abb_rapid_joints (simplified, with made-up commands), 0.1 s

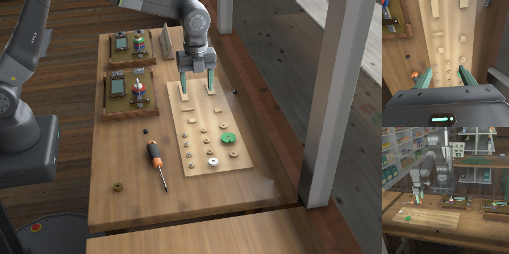R joints -3 43 68 1 69 -87, 639 -34 150, 0 1 -100, 100 0 0, 68. Torso joints 503. Base. Camera 479 -1080 815, 10 79 -61, 99 -16 -4
MoveAbsJ [-2.8,42.7,67.7,0.6,69.5,-87.3], v10, fine, tool0;
g_MoveTo 68.3;
Set_torso [502.9];
Set_base [0.0,0.0,0.0];

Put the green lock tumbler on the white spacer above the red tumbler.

MoveAbsJ [1.0,47.7,59.9,0.4,72.0,-91.0], v400, fine, tool0;
